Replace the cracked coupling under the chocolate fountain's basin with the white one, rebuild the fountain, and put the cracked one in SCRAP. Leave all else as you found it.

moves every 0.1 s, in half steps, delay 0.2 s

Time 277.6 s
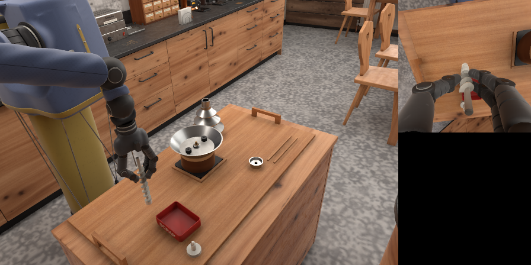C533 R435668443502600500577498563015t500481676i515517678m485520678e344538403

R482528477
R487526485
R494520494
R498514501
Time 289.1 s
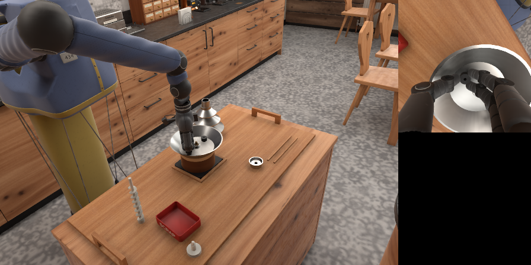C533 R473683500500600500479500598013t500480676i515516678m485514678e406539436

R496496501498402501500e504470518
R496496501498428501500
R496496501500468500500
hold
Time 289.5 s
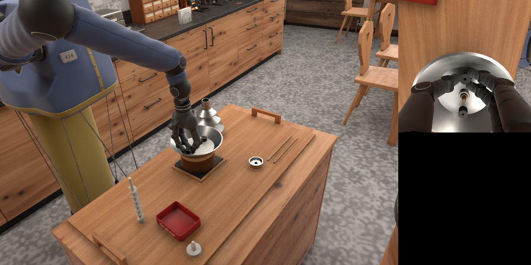C533 R473683500500600500418500557013t500479676i515516678m485513678e408532441

hold
Rt500506498i500496499m500497499
R498494501498508501500t500502500i500499500m500499500
R498492501498544501500t500499500i500501500m500501500e500512494
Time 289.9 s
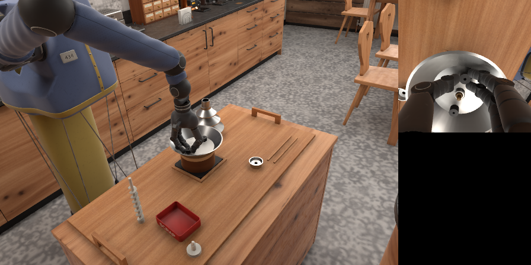C533 R473683500500600500410500544013t500479676i515516678m485513678e408531441

R496490501500580500500t500498500i500502500m500502500e494524483
R496492501502596499500t500497499i500504499m500503499e492530477
R499492503500600500500t500497499i500504500e495532478
R501494502500598500500m500502500e496534480
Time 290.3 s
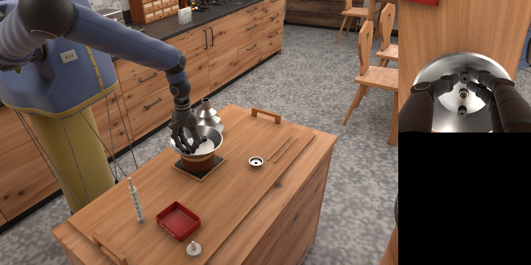C533 R473682500500600500429500570017t500477677i515517678m485516678e407533440

R501498504500598500500t500501500m500501500
R499498504500598500500i500502500m500504500e496534482
R499498503500598500500m500504500
R501496502500598500500e497532486
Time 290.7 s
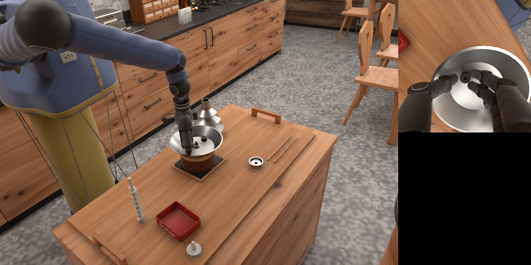C533 R473681500500600500496500600022t500474676i515521678m485518678e405540435

R499498503500598500500
R499500503499598498500e495532485
R499502503499598498500m500501500
R499502503500598500500t500504500i500495500m500496500e498532488
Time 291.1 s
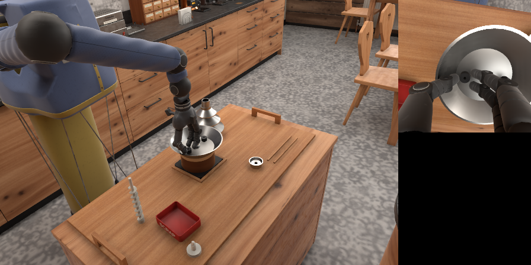C533 R473681500499600500565501576023t500476676i515522678m485522678e405546432

R501502502502598499500
R499504503500582500500t500504500e496526489
R499502504500544500500t500499500i500495500m500496500
Ri500501500m500496500
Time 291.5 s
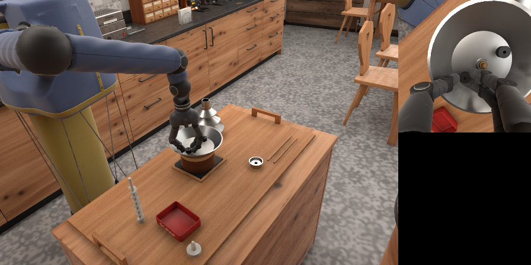C533 R473682499500600500599500511019t500478677i515519678m485520678e404553429

R499500504i500501500m500496500
R499500503500484500500m500496500
R499498503500448500500t500502500i500499500m500501500
R499498503500418500500t500505498i500496499m500499499e503480508
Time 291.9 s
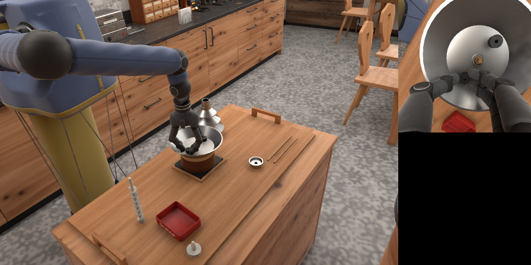C533 R473683500500600500600500491018t500477677i515518678m485516678e404554429

R499498504498406501500m500498499
R501496502498402501500t500505498i500495498m500495498
R501496502500402500500t500506498e501476508
R499496503500402500500t500507498i500496499m500494498
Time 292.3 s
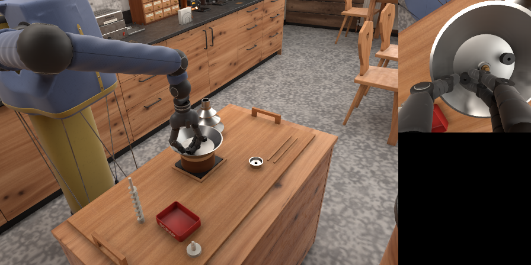C533 R473683500499600500590501543015t500478676i515517678m485516678e405550431

R499496503500402500500t500508498i500495499m500494498e504472513
R499496503500402500500
R499496504498402501500e505472515
R499496504498402501500
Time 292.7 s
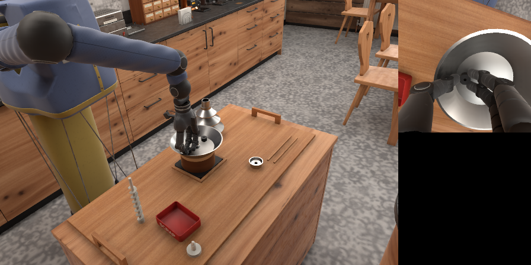C533 R473683499500600500536500593014t500479676i515516677m485515678e405544433

R499496503498402501500e506472517
R499496503500402500500
R499496503500402500500e504472518
R499496503500402500500
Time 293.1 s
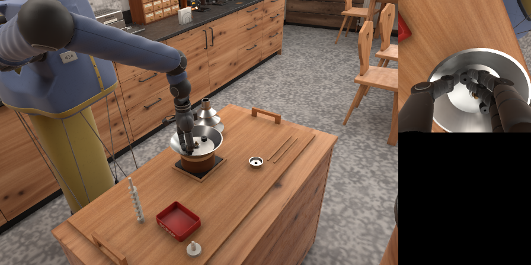C533 R473683500500600499463500593014t500479677i515515678m485515678e407537437

R499496503498424501500t500504499i500498499m500497499
R499494503498464501500t500499500i500499500m500499500
R497492503500514500500t500498500i500502500m500502500e499502496
R497492503502562499500t500497500i500503500m500503500e492514484
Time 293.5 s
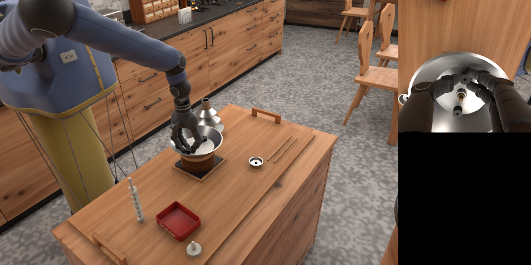C533 R473683500500600500413500548014t500479677i515515678m485515678e408531442

R498492501500590500500t500497500i500504500m500504500
R501494502500598500500
R501494504499598498500t500499500e495534478
R499496503500598500500t500502500i500503500m500503500
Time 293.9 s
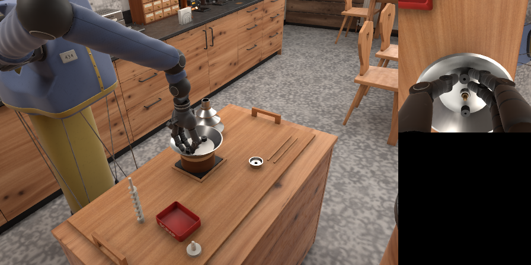C533 R473682500500600500436500577020t500475677i515518678m485518678e407533439

R499496503500598500500m500503500e496532482
R499498503500598500500
R499498504500598500500e497532486
R499500503500598500500i500501500
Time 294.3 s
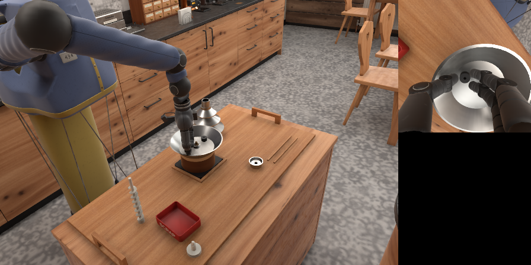C533 R473681500500600500505500600023t500476677i515521678m485521678e405540435

R501498502499598498500e495532485
R501498502499598498500
R499500504502598499500t500504500i500497500m500497500e496530487
R499502503502598499500t500506500i500495500m500495500
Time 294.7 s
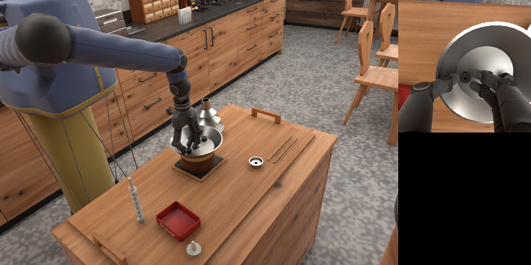C533 R473681499500600499572501569023t500476677i515522678m485522678e404547432

R499504503500594500500t500506500m500495500
R499504503500564500500t500501499i500495500m500495500e500524494
R501502504500526500500t500500499i500499500m500495500
Rm500495500
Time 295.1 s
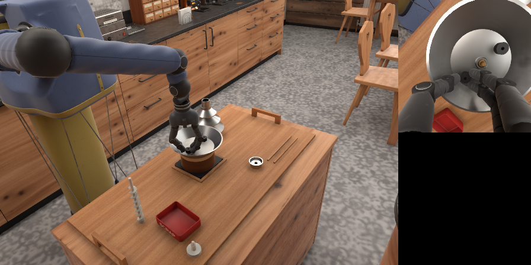C533 R473682499500600500600500502017t500479678i515519678m485518678e404554429

R499500504500496500500i500501500m500495500
R499500503500466500500t500505498i500497499m500499499
R499500503498430501500t500509497i500495498m500497498
R499498504498410501500t500511496i500492497m500495497e506476511
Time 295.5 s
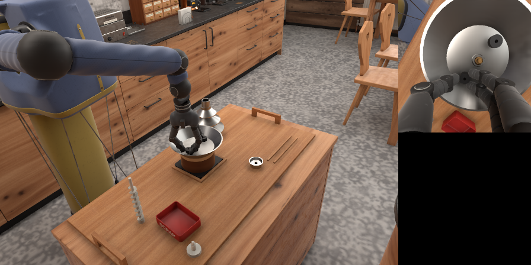C533 R473683500500600500600500492016t500477677i515518678m485514679e404554429

R499496504500404500500
R499496504500402500500e501474508
R499496504500402500500
R499496504500402500500e504472513
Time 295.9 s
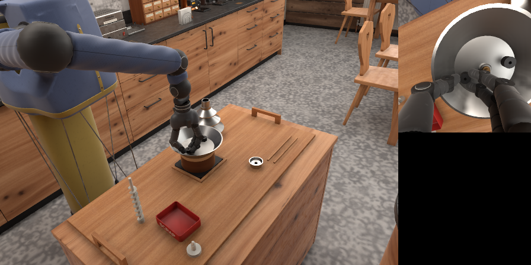C533 R473683499500600500586501551013t500480676i515517678m485514677e405550431

R499496504500400500500
R497496505498400501500
R497496505498402501500e506472517
R497496505500402500500
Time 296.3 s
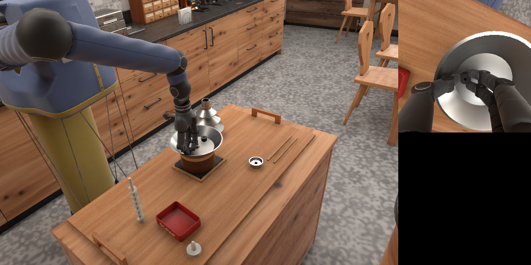C533 R473683499500600500527500596013t500480676i515517678m485514677e405543434

R497496503500402500500e504468518
R497496503498402501500
R497496503498402501500
R496496501498408501500e506476519
